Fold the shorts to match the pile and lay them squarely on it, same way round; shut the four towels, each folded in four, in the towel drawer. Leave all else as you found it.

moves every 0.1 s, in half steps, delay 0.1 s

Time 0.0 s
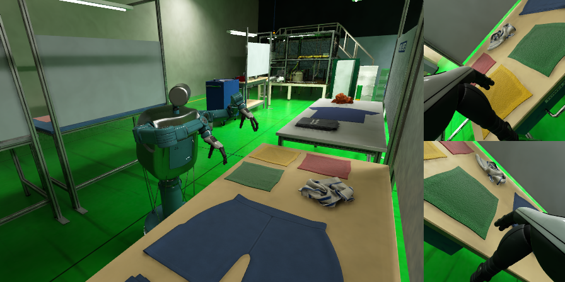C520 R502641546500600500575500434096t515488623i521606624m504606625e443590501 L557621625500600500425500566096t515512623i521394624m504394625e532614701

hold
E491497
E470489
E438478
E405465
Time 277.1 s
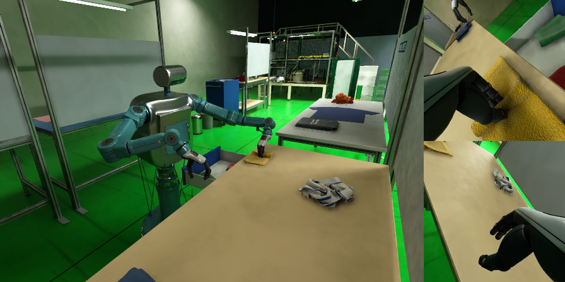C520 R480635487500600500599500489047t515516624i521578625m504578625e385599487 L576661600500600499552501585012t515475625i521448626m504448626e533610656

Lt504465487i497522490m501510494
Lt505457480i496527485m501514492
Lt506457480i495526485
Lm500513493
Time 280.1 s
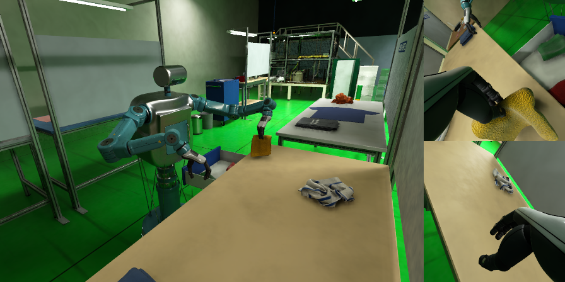C520 R480635487500600500599500489047t515516624i521578625m504578625e385599487 L576628601502600504552495585004t513470625i522451625m504451625e537599659

L500494500
L500500500
hold
hold
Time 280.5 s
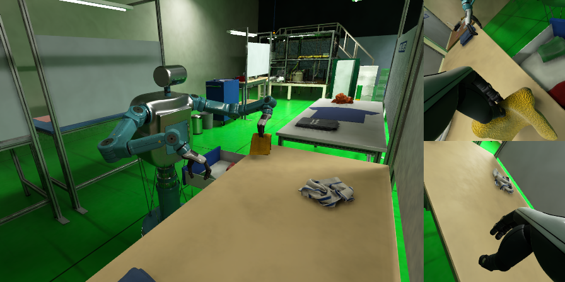C520 R480635487500600500599500489047t515516624i521578625m504578625e385599487 L575626601502600505552495585004t513470625i522451625m504451625e537598658

hold
hold
hold
hold
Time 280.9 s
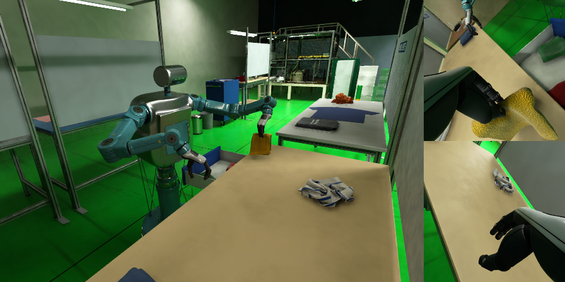C520 R480635487500600500599500489047t515516624i521578625m504578625e385599487 L575626601502600505552495585004t513470625i522451625m504451625e537598658

hold
hold
hold
L496500511502502499500
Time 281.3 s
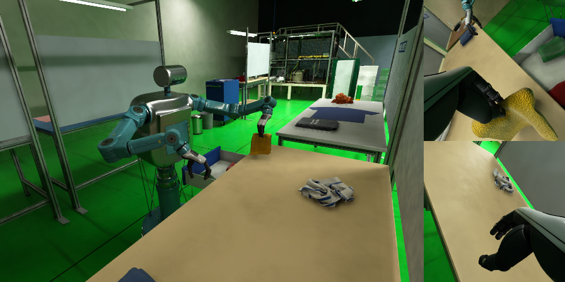C520 R480635487500600500599500489047t515516624i521578625m504578625e385599487 L575626601502600505552495585004t513470625i522451625m504451625e537598658

L491500524
L489500534503502497500
L488502536
L487502539504500498500
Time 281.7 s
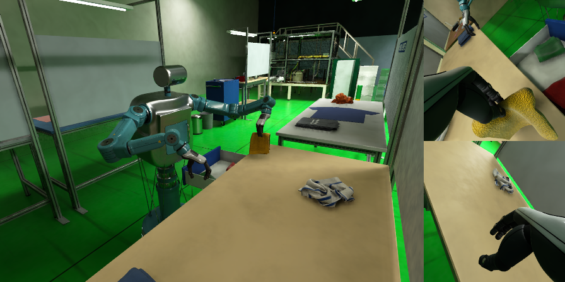C520 R480635488500600500599500489047t515516624i521578625m504578625e385599487 L574626606504600506553493585004t513470625i522451625m504452625e537599663

L484502542504502498500
L483504545505502497500e491500548
L482506548505502497500
L480506551505502497500
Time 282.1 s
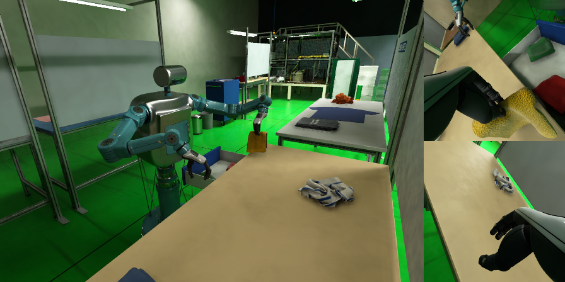C520 R480635487500600500599500489047t515516624i521578625m504578625e385599487 L571627614506599508553490584004t513470625i522451625m504452625e535600672

L477506555504502498500
L477508559505502497500
L476510562505504497500
L472512564507504497500
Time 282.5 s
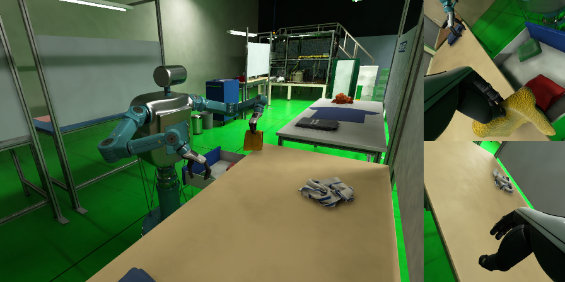C520 R480635487500600500599500489047t515516624i521578625m504578625e385599487 L566628626508599512554486583004t513470625i522451625m504452625e531600684

L469512567507502497500
L469514567507502497500
L469514567506502495500
L468516565506502495500
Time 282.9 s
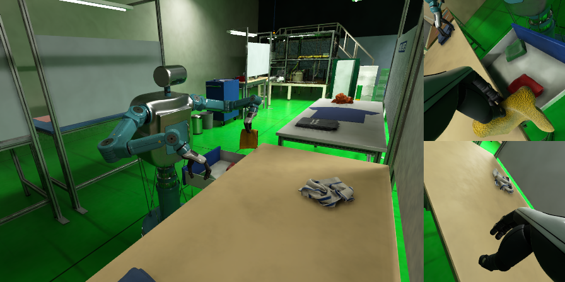C520 R480635488500600500599500489047t515516624i521578625m504578625e385599487 L560631640511598516555480581004t514470625i522451625m504452625e524597699

L466518564507502497500
L465518562509500496500
L465520562508500494500
L465524562506500495500e453388528
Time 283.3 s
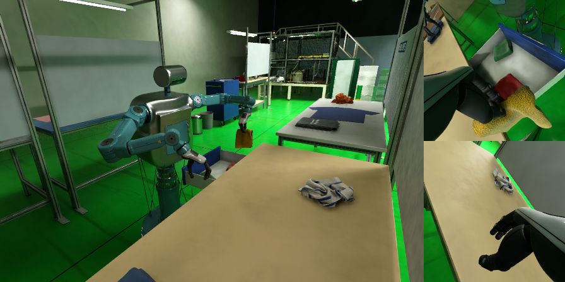C520 R480635488500600500599500489047t515516624i521578625m504578625e385599487 L552635655516596522555473579004t514471625i521452625m504452625e512573714

L467526562507500497500e459414517
L468528559507500497500e465436510
L467534557508500494500t507456479e468446506
L467540553508500494500e472462506
